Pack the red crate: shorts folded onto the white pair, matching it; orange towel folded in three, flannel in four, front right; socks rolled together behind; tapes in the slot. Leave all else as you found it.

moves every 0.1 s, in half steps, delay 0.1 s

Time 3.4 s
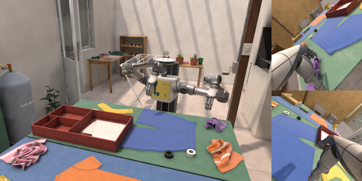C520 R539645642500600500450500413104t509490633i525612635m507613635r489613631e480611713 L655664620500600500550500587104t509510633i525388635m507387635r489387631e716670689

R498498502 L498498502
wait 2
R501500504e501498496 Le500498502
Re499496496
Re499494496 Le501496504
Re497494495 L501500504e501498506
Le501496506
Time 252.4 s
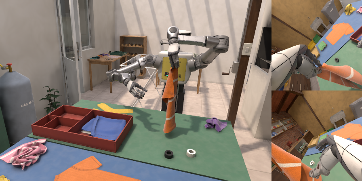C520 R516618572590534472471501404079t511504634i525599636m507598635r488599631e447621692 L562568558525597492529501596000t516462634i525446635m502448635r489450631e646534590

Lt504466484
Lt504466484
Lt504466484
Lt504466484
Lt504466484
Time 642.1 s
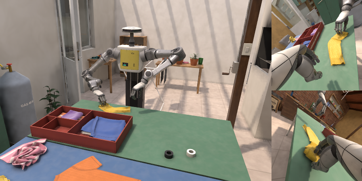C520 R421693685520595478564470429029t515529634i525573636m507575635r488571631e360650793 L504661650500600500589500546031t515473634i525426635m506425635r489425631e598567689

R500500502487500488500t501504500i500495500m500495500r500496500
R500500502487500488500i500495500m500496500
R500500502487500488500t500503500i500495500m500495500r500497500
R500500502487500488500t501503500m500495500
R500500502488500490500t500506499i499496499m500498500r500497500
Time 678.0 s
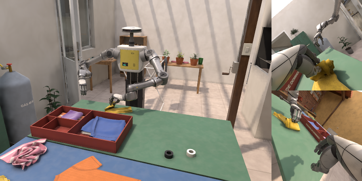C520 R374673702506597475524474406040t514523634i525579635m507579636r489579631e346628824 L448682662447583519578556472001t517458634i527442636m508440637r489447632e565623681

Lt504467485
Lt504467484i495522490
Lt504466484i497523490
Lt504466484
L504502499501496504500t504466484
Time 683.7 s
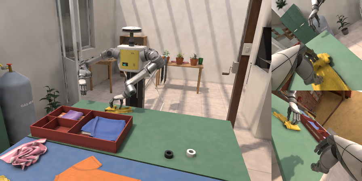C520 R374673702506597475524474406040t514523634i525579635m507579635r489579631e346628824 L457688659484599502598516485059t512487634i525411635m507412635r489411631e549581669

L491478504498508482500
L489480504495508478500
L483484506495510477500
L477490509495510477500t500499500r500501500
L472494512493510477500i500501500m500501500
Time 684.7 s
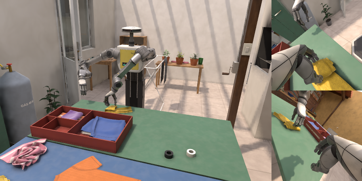C520 R374673702506597475524474406040t514523634i525579635m507579636r489579631e346628824 L444683662521598493592478469051t513481634i525415635m507414635r489413631e511565676

L468512513495508487500t500502500i501500500m500501500r500501500e441516521
L481516508494504493500
L495522505497502495500i500499500
L503526503i499500500
L504522501
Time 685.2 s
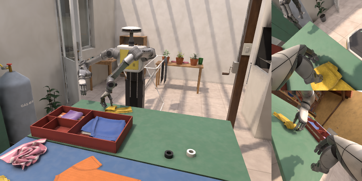C520 R374673702506597475524474406040t514523634i525579635m507579636r489579631e346628824 L439688665530595489588468464052t513483634i525415635m507415635r489414631e501569679

L504518501498500500500
hold
L500500502
hold
hold
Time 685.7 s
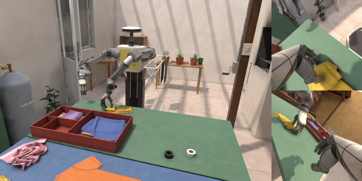C520 R374673702506597475524474406040t514523634i525579635m507579636r489579631e346628824 L439692665530595488588467465052t513483634i524415635m507415635r489414631e500571679

hold
hold
L504498499
hold
L504498501
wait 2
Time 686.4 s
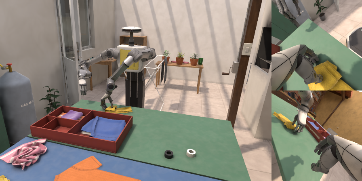C520 R374673702506597475524474406040t514523634i525579635m507579636r489579631e346628824 L439692664530595488588467465052t513483634i524415635m507415635r489414631e501571679

hold
L504500501500500502500t500499500r500503500
L506502499501500504500t500493500i500503500m500502500r500506500
L508502498501500506500t500499500i500501500r500501500
L510502500t500497500i500504500m500505500r500502500
L510502500500500500500t501496500i500505500m500505500r500505500
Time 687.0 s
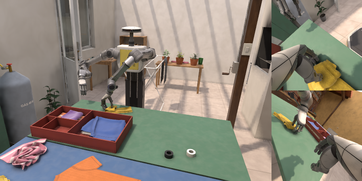C520 R374673702506597475524474406040t514523634i525579635m507579636r489579631e346628824 L440692664528595489589470465046t514480634i524417635m507418635r489418631e503572678

L508500500499500496500t501496500m500505500r500505500
L506498501496500493500t501496500i500505500m500505500r500505500
L504498501496500489500t501496500i500505500m500505500r500505500
L504500501495500487500i500505500m500505500
L504498499496500489500t501496500i500505500m500505500r500504500
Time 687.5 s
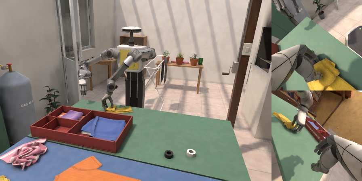C520 R374673702506597475524474406040t514523634i525579635m507579636r489579631e346628824 L441692663535593486586462466031t515473634i524426635m507426635r489426631e499571680

L506498499496500491500t501496500
L506500501494500491500t501488497i500506498m500504498r500505500
L504500501494500489500t502476492i499513496m500507497r500506500
L502498502496500489500t503473490i499515495m500508497e491514504
L504498501496500491500t501482493i499510497
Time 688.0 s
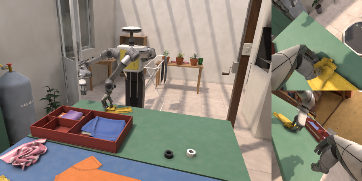C520 R374673702506597475524474406040t514523634i525579635m507579636r489579631e346628824 L442692663544588483582452467006t518457630i524436633m507434633r489433631e494570682

L506498501496500491500t500485494i499509497m499505499r500502500
L506498501496500491500t500486495r500503500e491512504
L504500501496502491500t500487495i499509498e496518501
L506500501496500491500t500487495m500505499r500503500
L506500499496500491500t500487496e494518501
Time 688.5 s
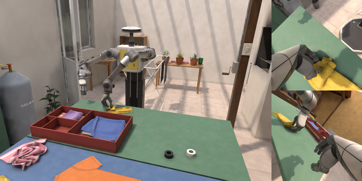C520 R374673702506597475524474406040t514523634i525579635m507579636r489579631e346628824 L444692662552583480577444469005t517458631i524436634m506436634r489437632e492572683

L506500499496500491500t500488496r500502500
L506500501496500493500t500488496r500502500e498520498
L507500503497500495500t500490496i499508498m500504499r500502500e503516497
L504500501t500491497i499507498e503518495
Lt500492498i499506499e502512498
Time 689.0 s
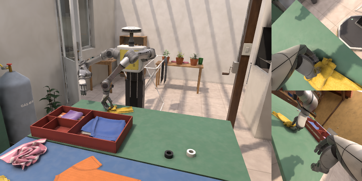C520 R374673702506597475524474406040t514523634i525579635m507579636r489579631e346628824 L445693662557579477573439470006t517459632i524437634m506437634r489439632e493575683

Lt500493498m500503499r500502499
Lt500494499i500504499m500502500
Lt500496499
Lt500498500i500502500r500502500
Lt500498500
Lt500499500
Lt500499500m500501500r500502500
Lt500499500i500501499
L504498501500500498500t500494498i500504498m500503499
Lt502482494i499510497m500506498
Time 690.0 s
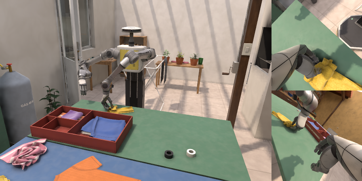C520 R374673702506597475524474406040t514523634i525579635m507579635r489579631e346628824 L445693662557579477573439471008t517462634i525437635m506438635r489442632e493575683

Lt503472488i498516494m500509496
Lt503469486i497518493m500510496
Lt504469486
Lt504469486r500502500
Lt504469485i497519492m499511495
Lt504469485r500503499
Lt504469485
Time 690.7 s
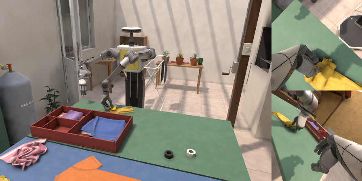C520 R374673702506597475524474406040t514523634i525579635m507579636r489579631e346628824 L445693662558579477573438471004t517459634i523439635m507439635r489443632e492575683

Lt504469485
Lt504468485
Lt504468485
L502498502500500502500t504468485i500520492
L504494501501500506500t504468485e518508488
L506490501502498510500t504468484m499511495r500502500e533506481
L508486498505496513500t504468484m499512495e541500479
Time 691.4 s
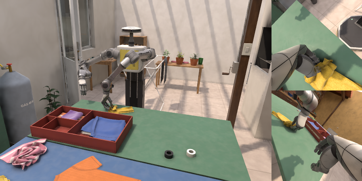C520 R374673702506597475524474406040t514523634i525579635m507579636r489579631e346628824 L445692662555581478575441470003t517459634i526440636m507439635r489444632e496575681

L510484498506496517500t504468484e548496477
L512480497507496521500t504467485e554492476
R502498502 L514480497509496523500t504467484e557492478
L514478497509494525500t504467484r500503499
L516480497509492525500t504467484i495520491
